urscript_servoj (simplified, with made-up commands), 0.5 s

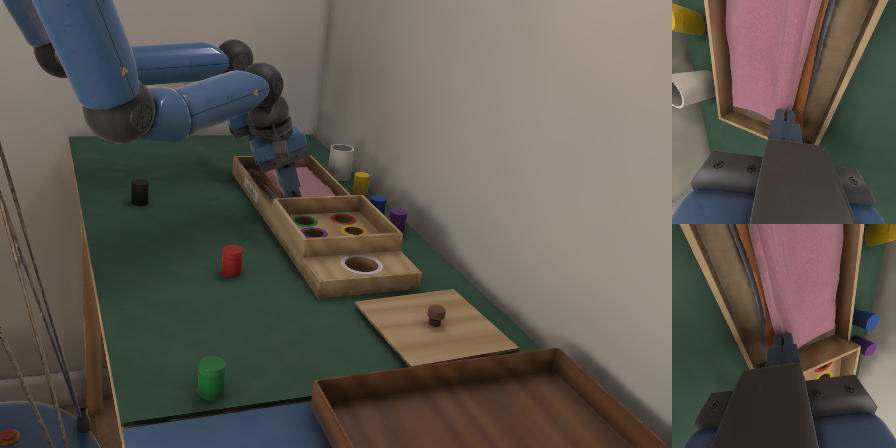R joints -23 17 78 -12 -79 -54, 580 -55 41, 33 -8 -94, 92 -21 34, 3. L joints -7 19 75 2 -75 -96, 625 139 42, 33 -8 -94, -92 21 -34, 3. Torso joints 699. Base. Camera -139 -1181 563, 54 74 -39, 83 -55 11
right: servoj([-0.3940, 0.2996, 1.3624, -0.2018, -1.3805, -0.9390])
right: rq_move(247)
left: servoj([-0.1253, 0.3400, 1.3042, 0.0373, -1.3006, -1.6724])
left: rq_move(248)
set_torso([0.699])
set_base([0.000, 0.000, 0.0000])

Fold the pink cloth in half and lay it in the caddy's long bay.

right: servoj([-0.4106, 0.2685, 1.3768, -0.2086, -1.3686, -0.9191])
right: rq_move(241)
left: servoj([-0.1230, 0.3011, 1.3308, 0.0357, -1.2880, -1.6744])
left: rq_move(241)
